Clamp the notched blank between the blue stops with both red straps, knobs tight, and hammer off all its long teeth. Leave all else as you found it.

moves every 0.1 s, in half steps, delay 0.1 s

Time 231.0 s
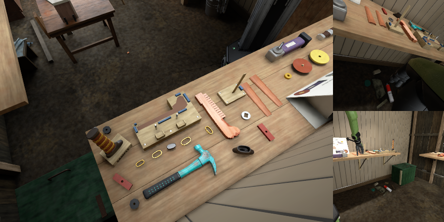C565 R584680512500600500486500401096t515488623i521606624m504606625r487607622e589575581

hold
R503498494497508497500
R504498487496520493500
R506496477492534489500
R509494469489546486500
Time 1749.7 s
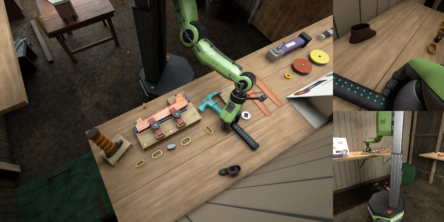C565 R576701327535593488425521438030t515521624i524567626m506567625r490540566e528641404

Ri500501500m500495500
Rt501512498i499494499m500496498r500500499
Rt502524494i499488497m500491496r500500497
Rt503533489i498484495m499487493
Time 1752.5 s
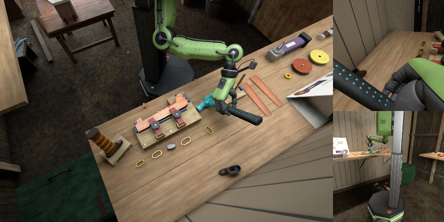C565 R565673333544578455420510440025t514524624i524564626m505564626r490542556e498645402

R489482517
hold
hold
hold
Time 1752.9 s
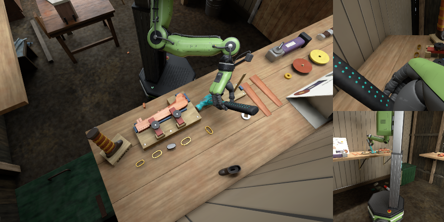C565 R562670336544575451420509441025t514524624i523564625m506564626r490543556e493643401

hold
hold
hold
hold
R488492514497502498500
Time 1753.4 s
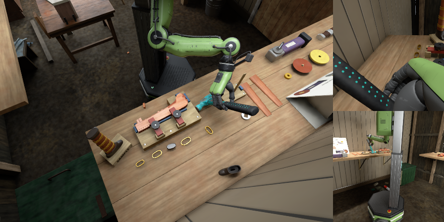C565 R562670336544575451420509441025t514524624i523564625m506564626r490543556e494643401

R476484525492504494500
R470478531490504493500
R472478532492504494500
R476482532493504496500
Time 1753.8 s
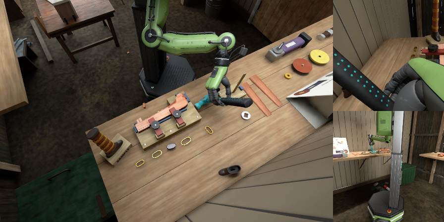C565 R557666342546570445418509443025t514524624i523564625m506564626r490543556e485640400

R478484533494502498500
R478486536496502499500
R478486536497502501500
R478490536497502501500
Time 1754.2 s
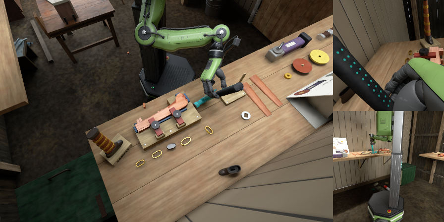C565 R552663348546567442418507444025t515524624i523564625m506564626r490543556e479637399

R478492536
R479494539499500502500
R479496539499498502500
R478498536
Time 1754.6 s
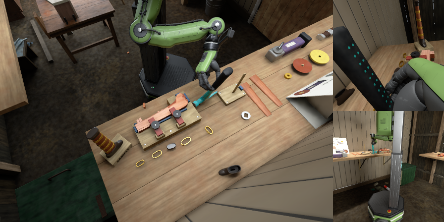C565 R548661356546566440418506443024t515524624i523563625m506564626r490543556e474634399

R481500533501498503500
R488500521
hold
hold
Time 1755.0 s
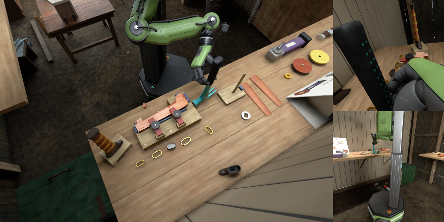C565 R544661361546566440418505443024t515524624i523563625m506564626r490543556e472632399

hold
R502504501
R502506501
hold
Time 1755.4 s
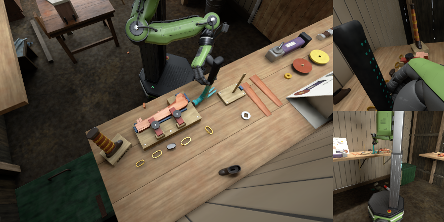C565 R545661361546566441418505443024t516524624i523563625m506564626r490543556e472632399

hold
hold
R499506504503500499500
R498506511
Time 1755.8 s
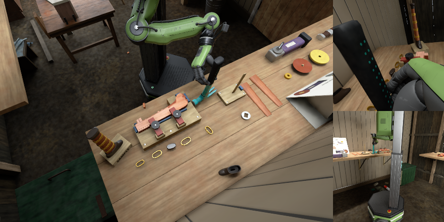C565 R545661361546566441418505443024t516524624i523563625m506564626r490543556e472632399

R496506509
hold
Rt501530490i499485495m499483492
hold
Rt500527491i498487495m500486493
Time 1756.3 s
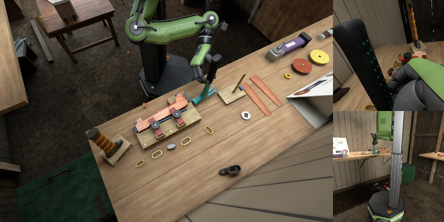C565 R544661362546566441418506443024t516524624i524563625m505563625r490543556e471632399

Rt499523493i498489496m500488494
Rt498520495i498491497m500489495
Rt498518495m500491496
Rt497516496i499492498
Rt497515496i499493498
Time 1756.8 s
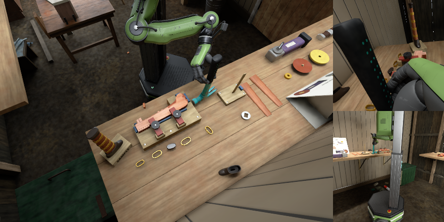C565 R544661363546566441418506443025t516524624i524563625m507564625r490543556e472633399

Rt497514497
Rm499491497
Rt497514497i499494498
Rt497512498i499495499m499494498
Rt497510498i499496499m499495498
Rt497508498i499497499
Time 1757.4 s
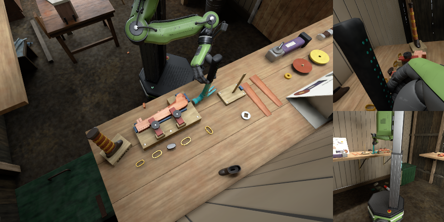C565 R544661363546567441418506443025t515523624i524563625m507564625r490543556e472633399

Rt498507499m500496499
Ri500498500r500500501
Rt499506499m500497499r500499502
hold
Rr500499502
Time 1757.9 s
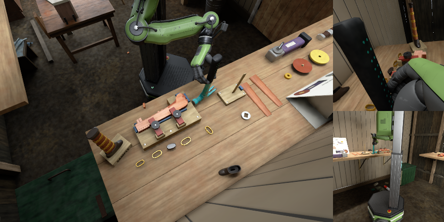C565 R544661363546567441418506443026t514523625i524563625m507564625r490543557e472633399

R501502498t499505499
Rt500504500i500499500m500498500
Rt500501500m500499500
R501502498t500499500i500501500m500501500r500500499
Rt500498500i500502500m500502500
Rt500497500i500504500m500503500
Rt500496500i500505500m500504500
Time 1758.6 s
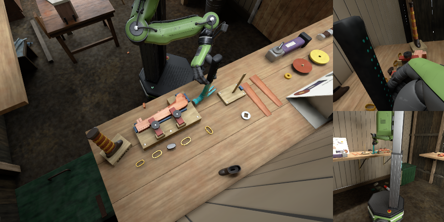C565 R544662362546567442418506443030t514521625i524565626m507566625r490542558e472633399

Rt500496500i500510500m500508500r500499504
Rt500499500m500507500r500499505
Rr500499506
Rr500499504
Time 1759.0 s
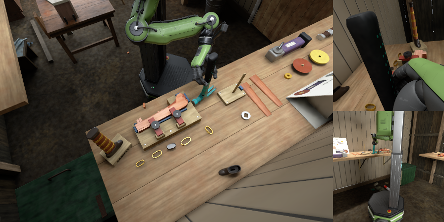C565 R544662362546567441418506443042t514517625i524575626m507574625r490541562e472633399

hold
Rr500500502
hold
hold
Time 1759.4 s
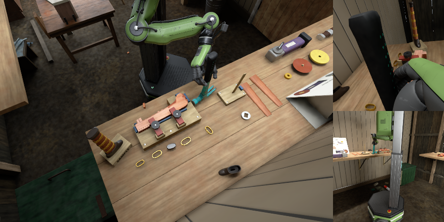C565 R544662362546567441418506443042t514518625i524576626m507575625r490540566e472633399

hold
hold
hold
Rt501500500
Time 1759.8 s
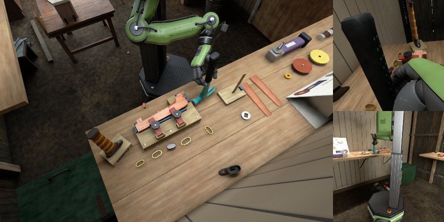C565 R544662362546567441418506443042t514518625i524576626m507575625r490540566e472633399

R500500500
hold
hold
hold
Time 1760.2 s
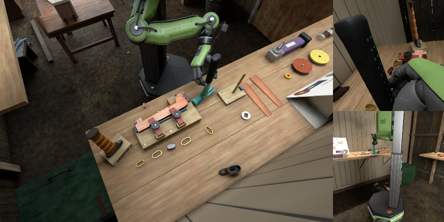C565 R544662362546567441418506443042t515518625i524576626m507575625r490540566e472633399

hold
hold
hold
hold
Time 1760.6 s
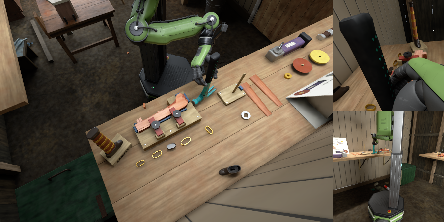C565 R544662362546567441418506443042t515518625i524576626m507575625r490540566e472633399

hold
Rt500493500i500507500m499508500
Rt500484500i500516500m499517500
Rt500477500i500523500m500523500
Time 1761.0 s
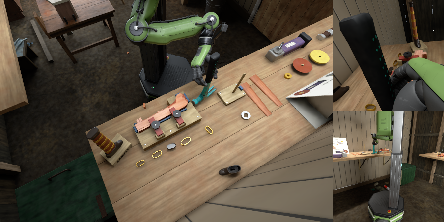C565 R544662362546567441418506443051t515514625i524580626m506580625r490540566e472633399

Rt500479499i499518500m500521500
Rt500487498
Ri500505499
hold
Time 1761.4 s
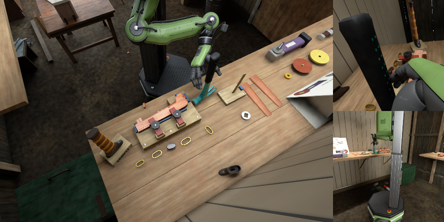C565 R544662362546567441418506443096t515491624i523602626m506603626r490540566e472633399

hold
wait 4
R500496500
R500488500e498486499
R500476500e498472499
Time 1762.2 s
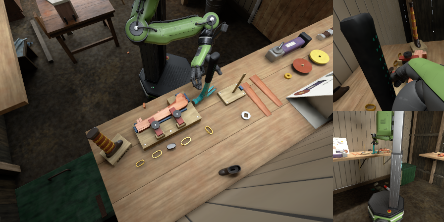C565 R544661362546567441418506443096t515489623i524604625m506604626r490540566e472632399

R500464500e498460499
R499454502e499454497
R499444502e502450497
R500442500e502450497
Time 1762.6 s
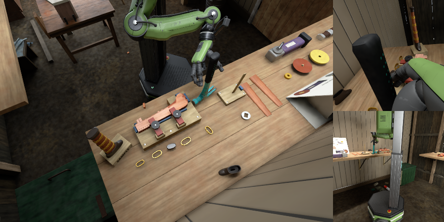C565 R544653362546567441418506443096t515489623i524604625m506604626r490540566e472623399

R500444500e502450497
R498452499e498452499
R498452499e498452499
R498454499e498452499
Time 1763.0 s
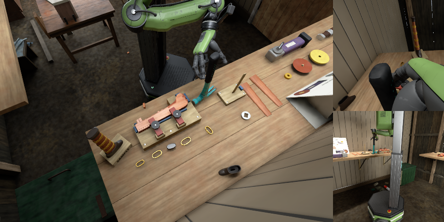C565 R545642362546567441418505443096t515489623i524604625m506604626r490540566e472613399

R500452500e498452499
R500452500e498452499
R500452500e498452499
R498450499e498450499
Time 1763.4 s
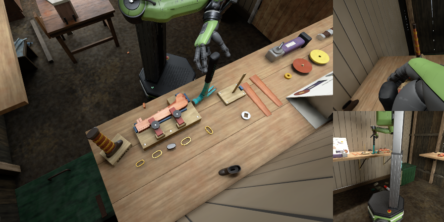C565 R545632362546567441418505443096t515489623i524604625m506604626r490540566e472603399

R498452499e498452499
R497456501e497452501
R499466502e494454501
R500478500e496468502
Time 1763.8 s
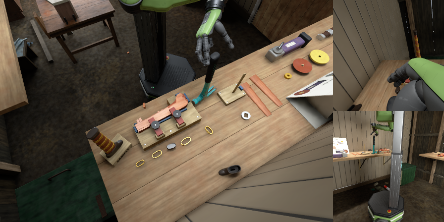C565 R544622362546567441418506443096t515489623i524604625m506604626r490540566e472593399

R500490500
hold
hold
hold
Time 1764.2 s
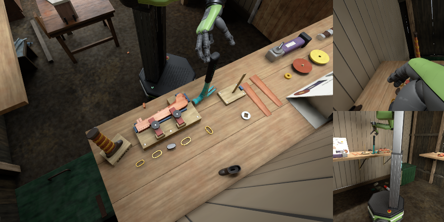C565 R544621362546567441418506443096t515489623i524604625m506604626r490540566e471591399

hold
R514484497497500493500t500498500i500502500m500502500
R527468492495500489500
R535458487494498487500
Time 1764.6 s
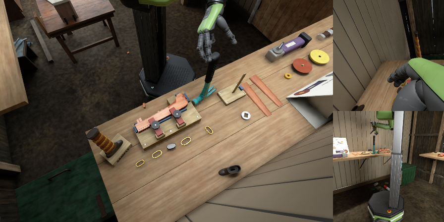C565 R547617361549564441419508443096t515488623i524605624m506605626r490540566e473592399

R538454487493500486500
R536450485494500484500
R532450488494500484500
R528454490493500486500
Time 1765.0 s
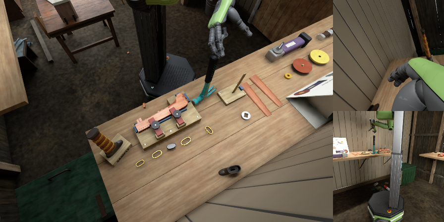C565 R554609359554557438420514442096t515488623i524606624m506606626r490540566e477592397

R524460492494500487500
R516476494
hold
R500498500498500499500
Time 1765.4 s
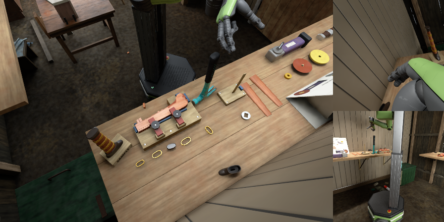C565 R558602357558551437421518442096t515488623i524606624m506606626r490540566e481592396

hold
hold
B500500499
B495500492
